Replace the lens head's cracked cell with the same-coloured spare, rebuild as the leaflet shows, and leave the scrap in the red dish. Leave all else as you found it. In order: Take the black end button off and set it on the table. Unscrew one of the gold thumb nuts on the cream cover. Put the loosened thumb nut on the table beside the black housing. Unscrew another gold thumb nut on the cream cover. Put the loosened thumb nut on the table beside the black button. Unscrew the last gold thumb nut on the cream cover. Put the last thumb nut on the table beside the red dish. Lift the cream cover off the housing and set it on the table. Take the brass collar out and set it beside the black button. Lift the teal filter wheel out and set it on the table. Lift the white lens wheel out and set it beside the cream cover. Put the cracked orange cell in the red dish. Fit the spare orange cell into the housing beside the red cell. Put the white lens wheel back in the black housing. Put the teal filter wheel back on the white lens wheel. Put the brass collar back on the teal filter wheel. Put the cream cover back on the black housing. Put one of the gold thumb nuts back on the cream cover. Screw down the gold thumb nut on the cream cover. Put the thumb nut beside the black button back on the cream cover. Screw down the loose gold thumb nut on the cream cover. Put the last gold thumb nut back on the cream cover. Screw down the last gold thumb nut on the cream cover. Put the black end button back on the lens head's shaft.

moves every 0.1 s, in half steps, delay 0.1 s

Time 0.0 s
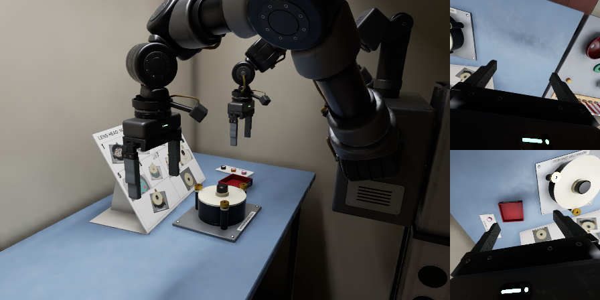C516 R516568509500600500460500408110e572469535 L472559391500600500460500409110e525480357

hold
R500498500 L500498500
R500490500e500492500 L500490500e500492500
R500482500e500482500 L500482500e500482500
R500472502e500470500 L500472500e500470500
R502464502e500462500 L502464500e500462500
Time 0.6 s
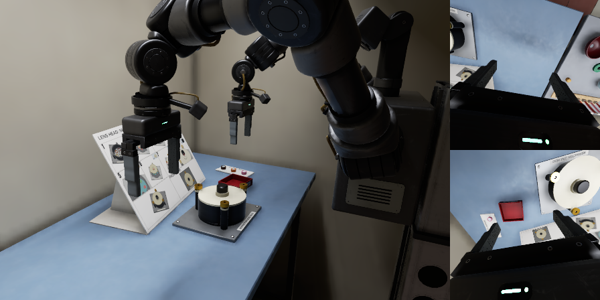C516 R516566509500600500460500408110e572467535 L472557391500600500460500409110e525479357

R502454500e500456500 L502454500e500456500
R502448500e502452500 L502448500e502452502
R500444500e504452500 L500444500e502450504
R500448500e502454500 L500448500e502452502
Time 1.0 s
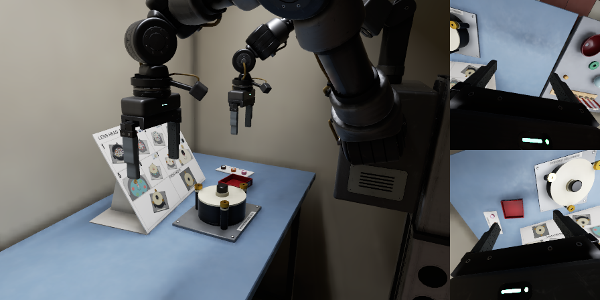C516 R516556509500600500460500408110e572456535 L472547391500600500460500409110e526468357

R500452500e502454500 L500450502e500454502
R500458500e500456500 L500458502e498456500
R500458500e500456500 L500458500e498456500
R500456500e500456500 L500456500e500456500
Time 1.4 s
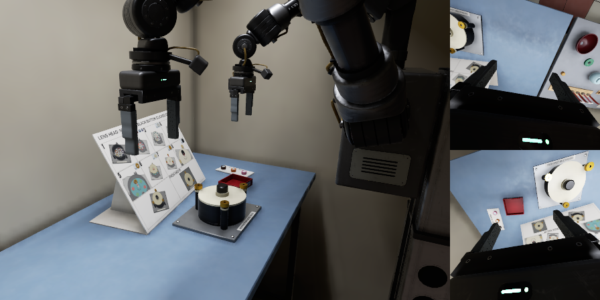C516 R516547509500600500460500408110e573449535 L472538391500600500460500409110e526461358

R500456500e500456500 L500454500e500456500
R500454502e500456500 L502454500e500456500
R500456502e500456500 L502456500e500456500
R500456500e500456500 L500458500e500456500
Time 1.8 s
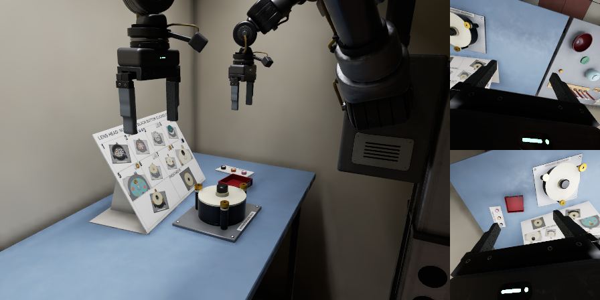C516 R516539509500600500460500408110e573441535 L472529391500600500460500409110e526452357

R500456500e500456500 L500456500e500456500
R500456500e500456500 L500456500e500456500
R500458500e500456500 L500456502e500456500
R502456500e500456500 L500456502e500456500
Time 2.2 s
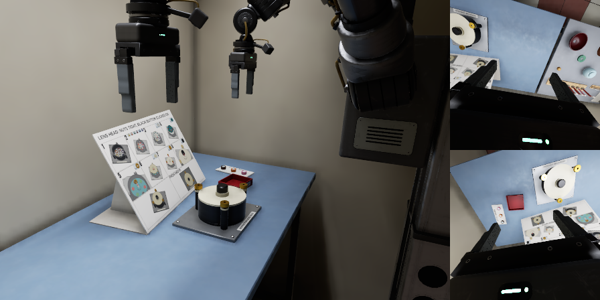C516 R516529509500600500460500408110e573429535 L472519391500600500460500409110e526441358

R502458500e500456500 L502456500e500456500
R500456500e500456500 L500456500e500456500
R500456500e500456500 L500456500e500456500
R500454502e500456502 L500454500e500456500
